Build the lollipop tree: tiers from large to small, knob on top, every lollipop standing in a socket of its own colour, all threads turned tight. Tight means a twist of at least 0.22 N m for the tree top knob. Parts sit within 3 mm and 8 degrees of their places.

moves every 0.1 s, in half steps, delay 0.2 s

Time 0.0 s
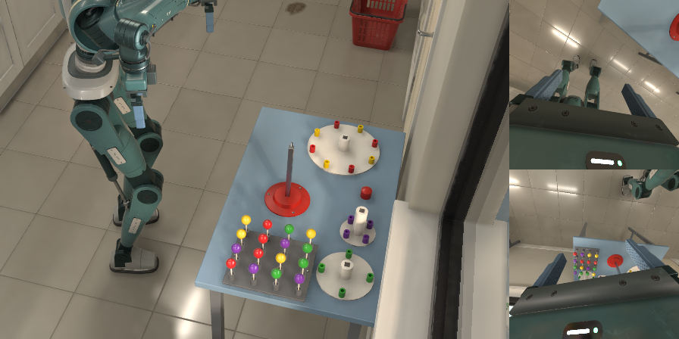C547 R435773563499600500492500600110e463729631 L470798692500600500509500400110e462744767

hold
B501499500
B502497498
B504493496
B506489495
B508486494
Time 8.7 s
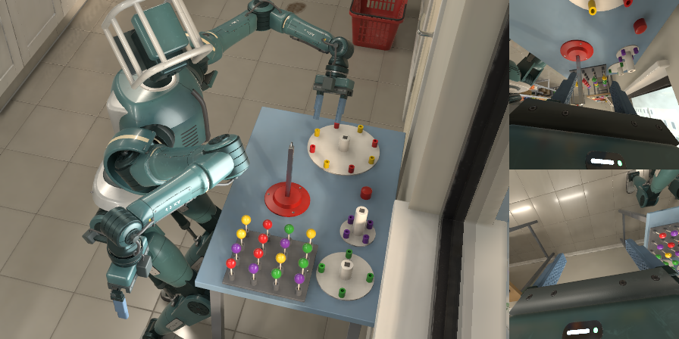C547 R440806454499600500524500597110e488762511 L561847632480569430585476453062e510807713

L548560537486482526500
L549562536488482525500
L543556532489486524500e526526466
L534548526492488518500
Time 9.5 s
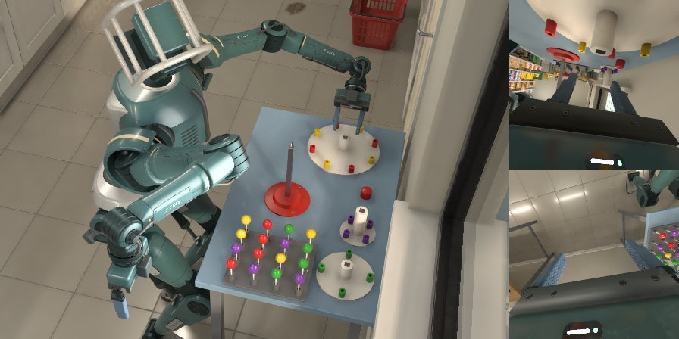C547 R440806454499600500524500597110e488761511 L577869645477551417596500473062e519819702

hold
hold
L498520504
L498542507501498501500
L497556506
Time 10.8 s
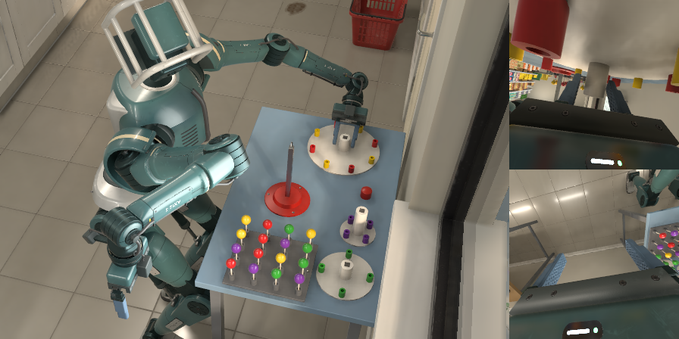C547 R440806454499600500524500597110e488761511 L576885646478551417597501474048e520827697

L500500500500500500460
L500500500500500500464
hold
hold
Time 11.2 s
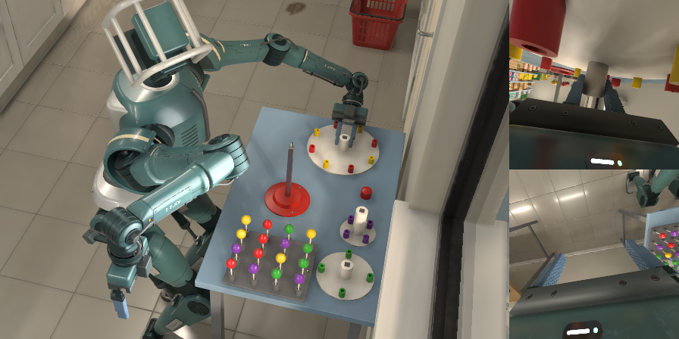C547 R440806454499600500524500597110e488761511 L576885646477551417597501474034e520827697

L500496500
L500478500
L501452499
L499422496
L492402491
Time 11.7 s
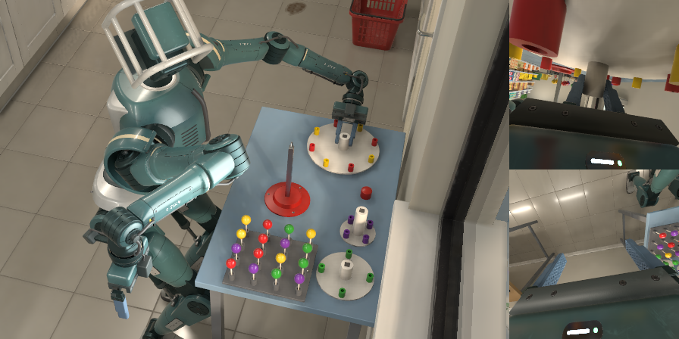C547 R440806454499600500524500597110e488761511 L577880646478552417597501474033e519824699

L484396482e481450539
L477398472e482452533
L472404466
L466408460
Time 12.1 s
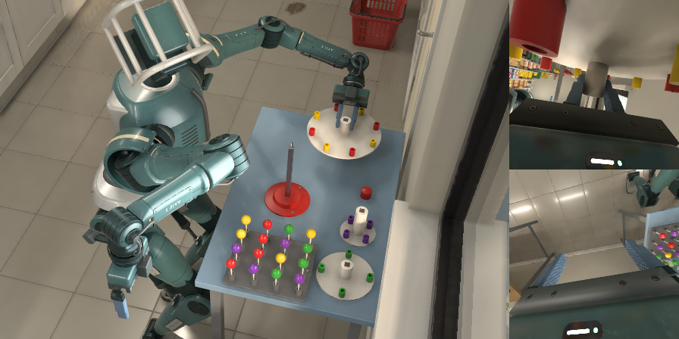C547 R440806454499600500524500597110e488761511 L574858642478552417597501475033e515814707

L462412456
L458414451
L454418447
L451424444
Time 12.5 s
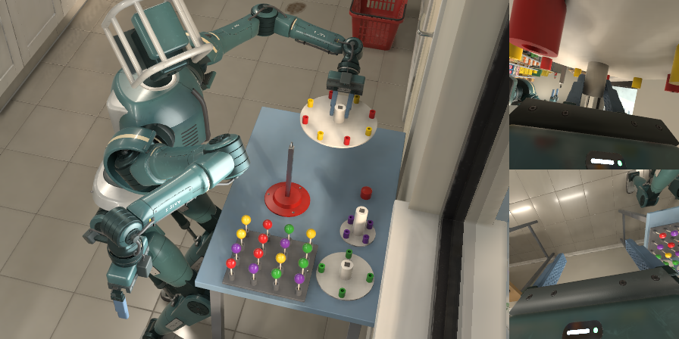C547 R440806454499600500524500597110e488761511 L565839632478551417597500475033e511808712

L447430440
L445436437e497476500
L442446431e504478496
L437458425e507484493
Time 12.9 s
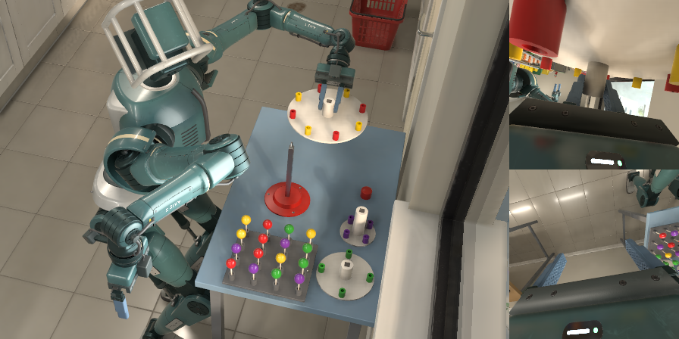C547 R440806454499600500524500597110e488761511 L554823619478551417597500475033e510803713

L434476425e512488489
L434488425e518488481
L439496428e521488478
L449502438e521492478
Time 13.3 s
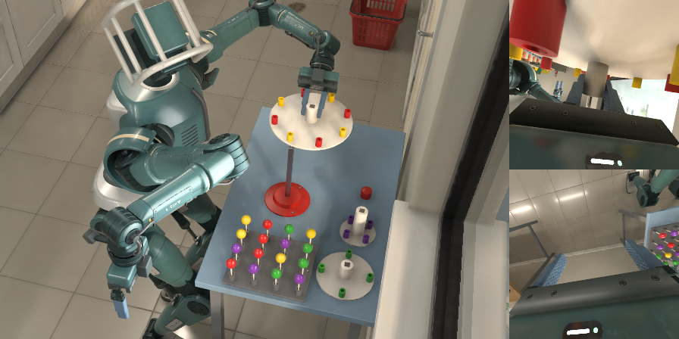C547 R440806454499600500524500597110e488762511 L540817602478551417597500475033e512800711

L462506456e516494482
L472512469e512496486
L485516484
L496520496
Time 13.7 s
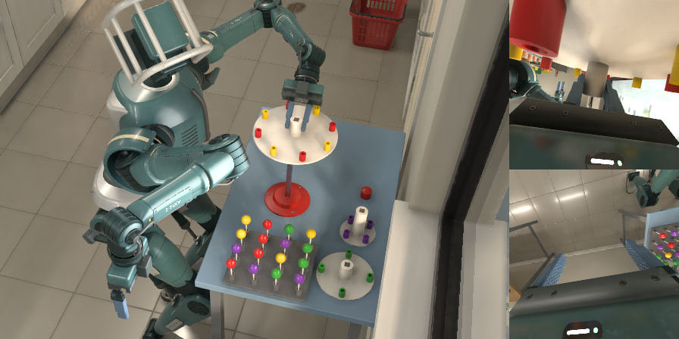C547 R440806454499600500524500597110e488761511 L530819591478550416597500475033e516798707

L501514501
hold
hold
hold
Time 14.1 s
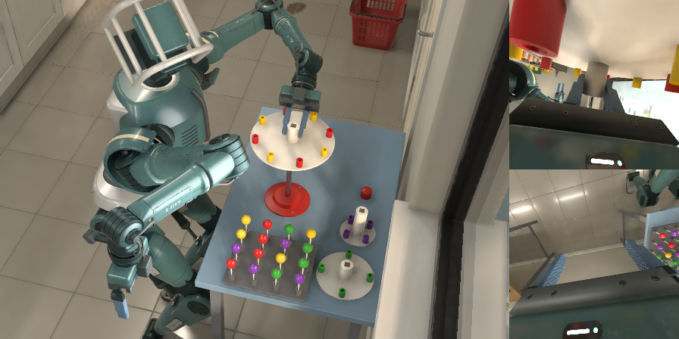C547 R440806454499600500524500597110e488761511 L530821591478550416597500475033e516799707

L499514501
L497530500
L497532500
L499528501
L500528500
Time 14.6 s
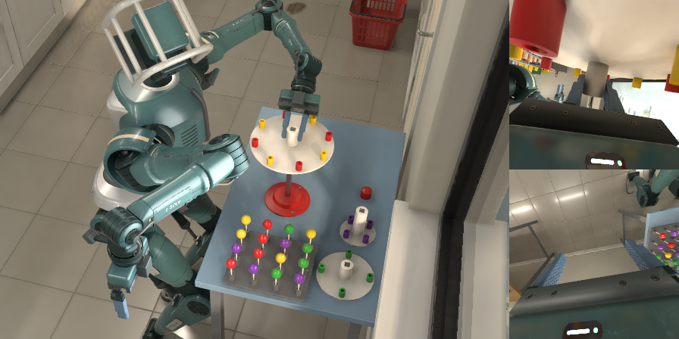C547 R440806454499600500524500597110e488761511 L530826591478550416597500475033e516801707

L500532500
L500550500
L500566500
L500574500
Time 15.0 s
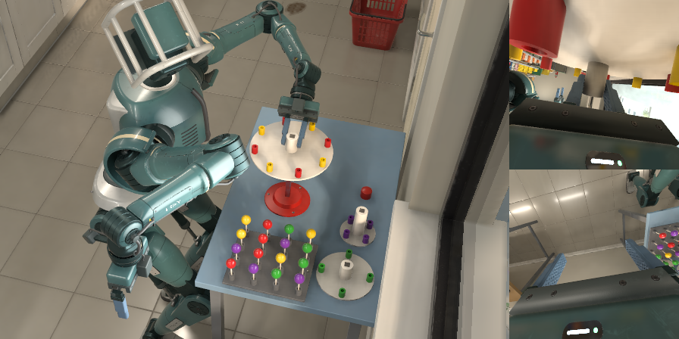C547 R440806454499600500524500597110e488761511 L530835591478551417597500474033e516805707

L499574499e503524494
L499578499
L499576499
L500574500
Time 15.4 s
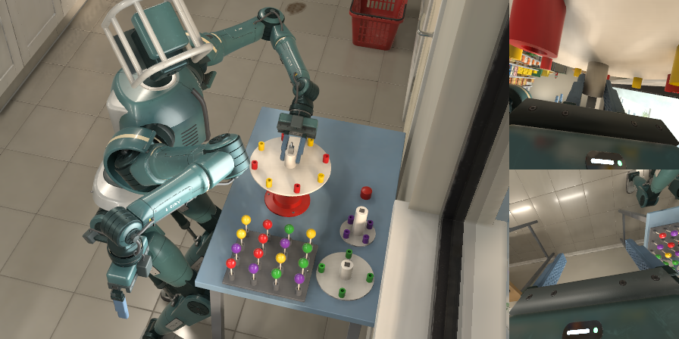C547 R440806454499600500524500597110e488761511 L529851591478550416597500474033e516811706

L500574500
L500570500
L500566500
L500556500
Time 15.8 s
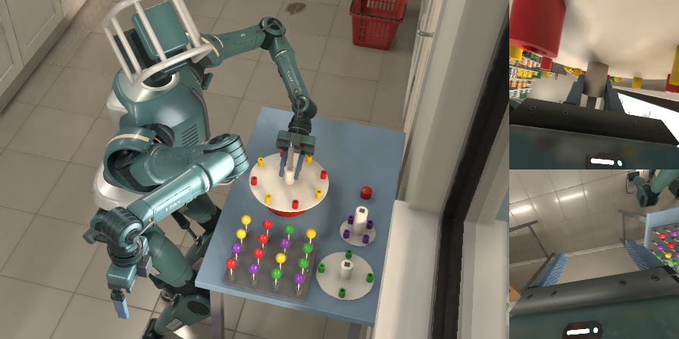C547 R440806454499600500524500597110e488761511 L529868591478550416597500474033e517819704

L499544499
L500532500
L500520500
L500510500
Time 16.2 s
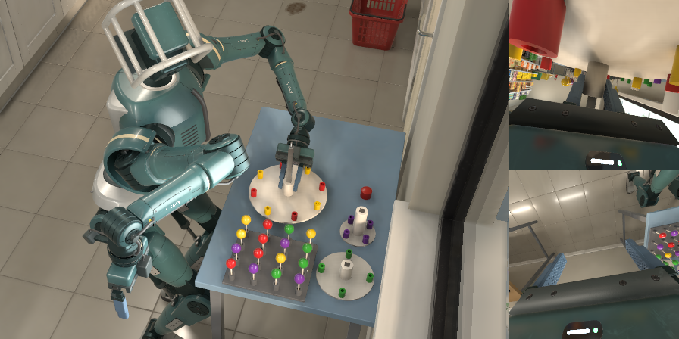C547 R440806454499600500524500597110e489761511 L529879591478550416597500474033e516825703

hold
hold
hold
R499500501501500501500
R491498505501502504500
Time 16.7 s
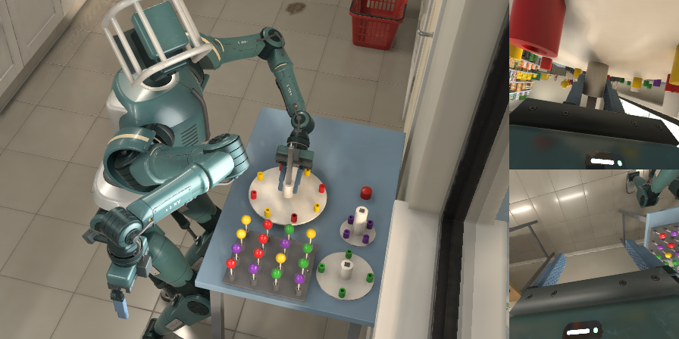C547 R440806454499600500524500597110e489761511 L529879591478550416597500474033e516825703

R483496511504504507500
R475492515507506513500
R467490520509508519500e509522489
R461486528512510522500e509528486
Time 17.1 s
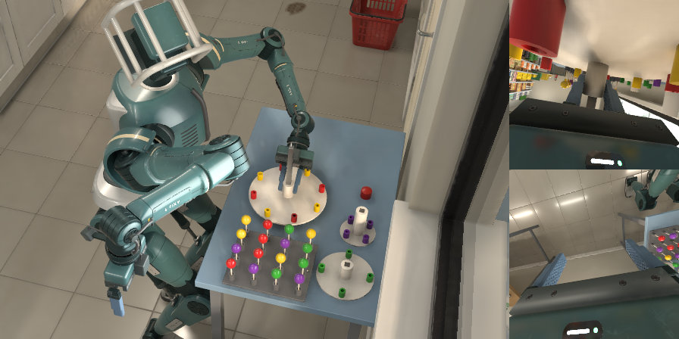C547 R436805456493600503526499596110e489763510 L529879591478550416597500474033e516825703

R452480536513512526500e509530486 Le504492496
R450470543514516530500e511532485
R451462550517520533500e511536482
R454454559520522536500e509540481
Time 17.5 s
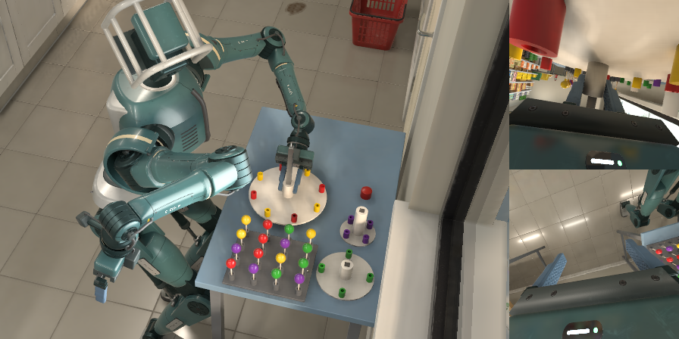C547 R426801464475596514536496593110e491769507 L529879591478550416597500474033e517824702

R459442568520526539500e511546479
R468432575519530542500e509550478
R482424584521536543500e507554478
R502416591521540546500e504562475
